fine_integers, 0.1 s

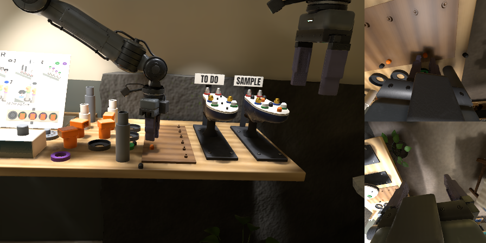R 525 -100 286, 0 0 -100, 0 -100 0, 94. L 231 245 55, 0 0 -100, -37 -93 0, 23. Base. Camera 239 -600 345, 10 96 -27, 99 -8 6
52494,-10050,28555,31415,2,3,9400,23110,24549,5472,-30829,5911,16,2326,0,0,0

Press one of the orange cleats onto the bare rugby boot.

52491,-10060,28555,31416,1,1,9400,23113,24532,5499,-30821,5959,26,2384,1,-2,0
